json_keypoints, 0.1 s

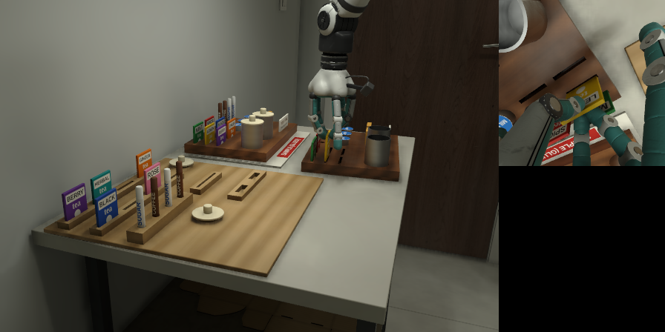R 494 -359 891, 1 0 -100, 99 10 1, 4, tips 0 -9 147, 91 -30 145, 7 8 147, -6 8 147, -96 -31 142. Base. Camera 292 701 1174, 33 -88 -33, -93 -36 1
{"arm": {"points": [492.6, -358.7, 1010.8, 482.4, -360.3, 890.6, 506.1, -357.8, 891.0], "thumb": [0.0, -8.6, 146.6], "index": [90.7, -29.8, 144.8], "middle": [7.1, 8.5, 146.6], "ring": [-6.1, 8.0, 147.0], "little": [-96.5, -31.4, 142.1]}, "base": [0.0, 0.0, 0.000]}

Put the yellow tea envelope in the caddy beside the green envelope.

{"arm": {"points": [492.6, -358.2, 1005.3, 484.4, -359.6, 885.1, 504.3, -357.6, 885.4], "thumb": [0.0, -1.4, 142.7], "index": [90.3, -29.8, 145.0], "middle": [2.4, 4.2, 143.7], "ring": [-1.6, 2.6, 143.3], "little": [-96.2, -31.3, 142.3]}}
